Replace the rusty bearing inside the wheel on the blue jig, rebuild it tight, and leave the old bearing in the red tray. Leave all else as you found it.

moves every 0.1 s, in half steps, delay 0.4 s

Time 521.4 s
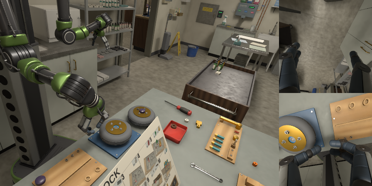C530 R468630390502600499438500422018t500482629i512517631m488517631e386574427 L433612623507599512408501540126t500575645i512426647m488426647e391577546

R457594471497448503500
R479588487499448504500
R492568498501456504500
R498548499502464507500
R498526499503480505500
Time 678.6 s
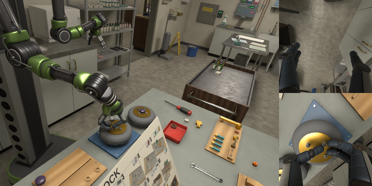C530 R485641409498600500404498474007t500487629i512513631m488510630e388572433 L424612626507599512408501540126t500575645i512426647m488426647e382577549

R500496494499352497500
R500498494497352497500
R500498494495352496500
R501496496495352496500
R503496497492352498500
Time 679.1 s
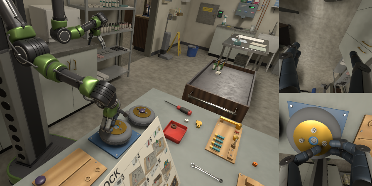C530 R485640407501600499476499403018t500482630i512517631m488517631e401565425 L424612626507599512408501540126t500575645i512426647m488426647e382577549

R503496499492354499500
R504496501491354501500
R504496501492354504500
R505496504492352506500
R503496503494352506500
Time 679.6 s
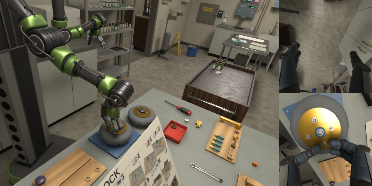C530 R486640405506600498575494434018t500482630i512517631m488517631e419552421 L424612626507599512408501540126t500575645i512426647m488426647e382577548

R503498505494352506500
R501498504496352507500
R500498506496352507500
R498500506496352505500
R498502508497352503500
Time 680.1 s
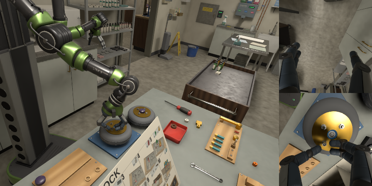C530 R488640406505600500593495536018t500482630i512517631m488517631e423549428 L424612626507599512408501540126t500575645i512426647m488426647e382577548

R494506506497354501500
R494506504497362501500
R495504503498402499500
R498502499499448497500
R498500499
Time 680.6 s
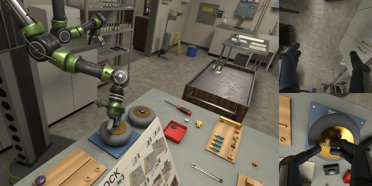C530 R488640407500600501511499599018t500482630i512517631m488517631e408563436 L424612626507599512408501540126t500575645i512426647m488426647e382577548

hold
R498500499500500500500
hold
hold
hold
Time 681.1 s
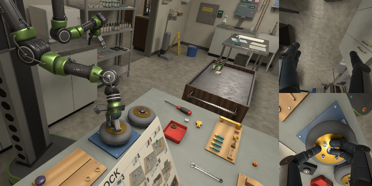C530 R488641408500600500458500591018t500482630i512517631m488517631e396569437 L424612626507599512408501540126t500575645i512426647m488426647e382577549

R495498503502454501500
R494498504502414501500
R493498502501416498500
R496498501499450497500
R496498499
hold
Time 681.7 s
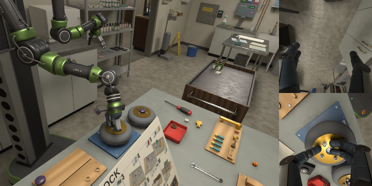C530 R488641408499600501447499585018t500482630i512517631m488517631e396569437 L424612626507599512408501540126t500575645i512426647m488426647e382577548

hold
hold
hold
hold
Rt500505500i500494499m500495500
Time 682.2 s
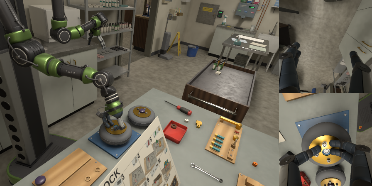C530 R487641408500600500424500565018t500482630i512517631m488517630e390572437 L424612626507599512408501540126t500575645i512426647m488426647e382577548

hold
Rt500505500i500495500m500495500
Rt500505500i500495500m500495500
Rt500505500i500495500m500495500
Rt500501500i500495500m500495500
Rt500499500i500500499m500495500
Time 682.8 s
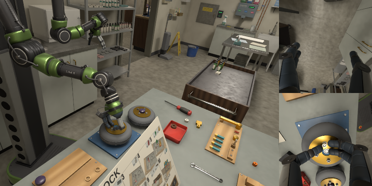C530 R487641408500600500424500565009t500486630i512513630m488513630e390572437 L424612626507599512408501540126t500575645i512426647m488426647e382577549

Rt500503498i500498498m500499499
Rt500510494i500494496m500496497
Rt500508496i500496498m500498498
R498500499500520500500t500505498m500499499
R499500497500562500500i500494497
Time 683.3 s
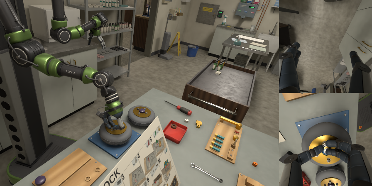C530 R487641408500600500424500565003t500488630i512509631m488506631e390572437 L424612626507599512408501540126t500575645i512426647m488426647e382577548

R501502498500602500500t500505498i500493497m500499500
R502502494500630500500m500499499
R502502494500644500500t500506497i500492496m500498499
R499502491499648497500
R496502492499650497500t500507496m500498499
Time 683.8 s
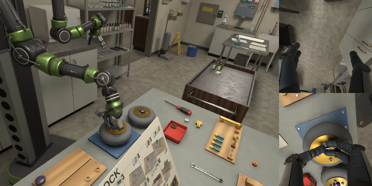C530 R487641408500600501438499578000t500491628i512509631m488504629e391571437 L424612626507599512408501540126t500575645i512426647m488426647e382577549

R494502492499650496500i500491495m500498499
R492502491502650494500
R492502493502650492500t500508496i500490495m500498499
R489502494504650493500
R489500496508650494500t500509495i500488493m500498498
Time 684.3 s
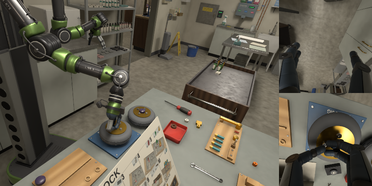C530 R488641407502600500536499593000t500492628i512510631m488503628e409562436 L424612626507599512408501540126t500575645i512426647m488426647e382577548

R489502496510648495500
R488502498512648495500
R487502500511650497500t500510494i500487492m500497498
R489502503513650500500
R491502503511650504500i500486491m500496498
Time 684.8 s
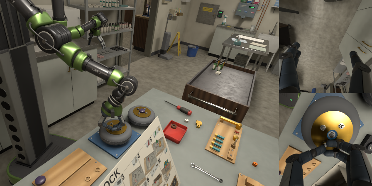C530 R487641406507600498599493510000t500492628i512510631m488502627e423550429 L424612626507599512408501540126t500575645i512426647m488426647e382577548

R492502506511650504500
R494500506511650506500t500511493i500485490
R496500507509650505500
R498500508508650502500t500512493i500484490m500496498
R498500508506650502500
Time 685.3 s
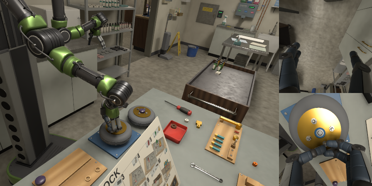C530 R485641406505600497555495416000t500492628i512510631m488501627e418553422 L424612626507599512408501540126t500575645i512426647m488426647e382577549

R499500508504650499500
R500502506503650499500t500513492i500483489m500495497
R502502507501648498500
R503502505499638496500
R503502503499628496500
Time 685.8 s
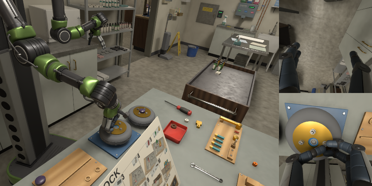C530 R485641407499600499451498413000t500492628i512510631m488500627e401565425 L424612626507599512408501540126t500575645i512426647m488426647e382577549

R504500501499594496500
R502500501499554496500
hold
hold
hold
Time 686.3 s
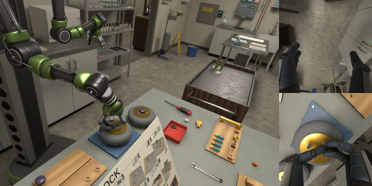C530 R486641409499600500400499496000t500492628i512510631m488500627e388572433 L424612626507599512408501540126t500575645i512426647m488426647e382577549

hold
Rt500509495i500488493m500497498
R496500499500498500500t500502499i500497499m500499500
R496496499500490500500t500499500i500501500m500501500
R496494499500476500500t500497500i500503500m500503500
R494492498500444500500t500496500i500504500m500504500
R494492498500414500500t500492500i500508500m500512501
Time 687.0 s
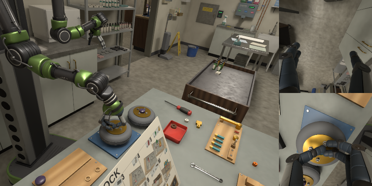C530 R486641409500600500401500512000t500492628i512510631m488500627e387573435 L424612626507599512408501540126t500575645i512426647m488426647e382577549

R493494496500386500500t500493501i500505500m500513502
R496496494500368500500m500511503
R496496494501358498500t500497501m500507502
R498496493503354499500
R498496493501354498500
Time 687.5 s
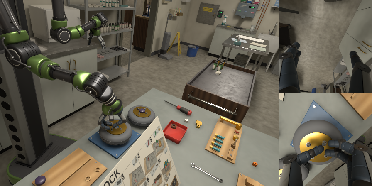C530 R485640409499600500403499477008t500486629i512515631m488507628e387572434 L424612626507599512408501540126t500575645i512426647m488426647e382577549

R498496493499354497500
R500498494497354497500
R500498494497354497500
R501496496495354496500
R501496496494354498500
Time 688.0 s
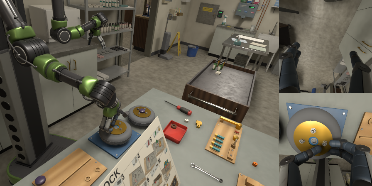C530 R485640407500600499471499404017t500482630i512517631m488516630e400566425 L424612626507599512408501540126t500575645i512426647m488426647e382577549

R503496499492354499500
R504496499491354501500
R504496501493354502500
R504496501492354504500
R505496504494354506500
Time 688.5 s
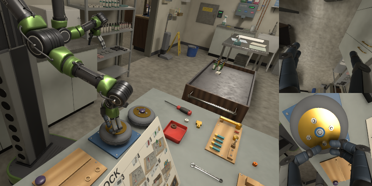C530 R486640406505600498571495430017t500482630i512517631m488517630e417553421 L424612626507599512408501540126t500575645i512426647m488426647e382577548

R504498506494354506500
R503498505496354507500
R500498506496354507500
R498500506496354505500
R496502507496354505500
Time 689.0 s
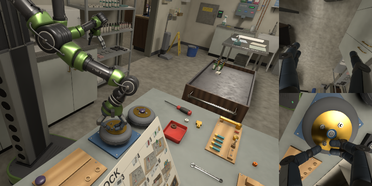C530 R487640406505600499595495529017t500482630i512517631m488517630e423550428 L424612626507599512408501540126t500575645i512426647m488426647e382577548

R494506506497354503500
R494508506497354501500
R494506504498384499500
R496502501499432497500
R498500499
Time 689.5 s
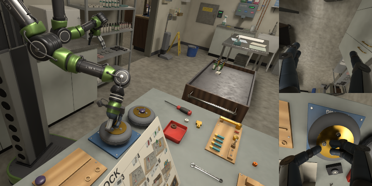C530 R488640407500600501519499598017t500482630i512517631m488517630e410562436 L424612626507599512408501540126t500575645i512426647m488426647e382577548

hold
hold
R498500499500500500500
Rt500505500i500495500m500495501
hold
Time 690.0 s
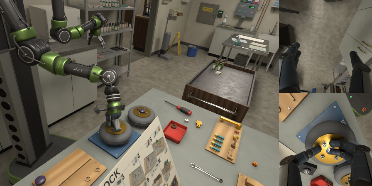C530 R488641408500600500458500591017t500482630i512517631m488517630e396569437 L424612626507599512408501540126t500575645i512426647m488426647e382577549

Rt500505500i500495500m500495500
Rt500505500i500494500m500494500
Rt500505500i500495500m500494500
Rt500503500i500494500m500495500
Rt500501499i500499499m500499499
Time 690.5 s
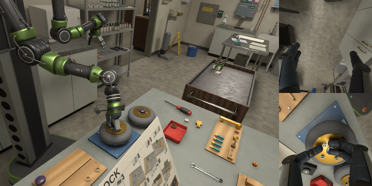C530 R488641408500600500458500591010t500486630i512513631m488513631e396569437 L424612626507599512408501540126t500575645i512426647m488426647e382577549

Rt500503498i500497498m500499499
R496500499500510500500t500504497i500497497m500499498
R499500497502552501500i500496498m500498499
R499500496503600499500
R500500494501634498500t500503499
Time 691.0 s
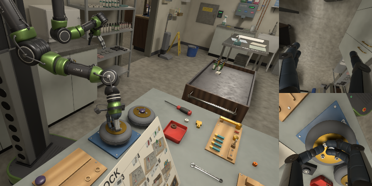C530 R488641408500600500458500591002t500489630i512510632m488507631e396569437 L424612626507599512408501540126t500575645i512426647m488426647e382577548

R498498493499646497500
R496498492499648496500
R494498492500648494500
R492498491502648492500
R490498493504648493500
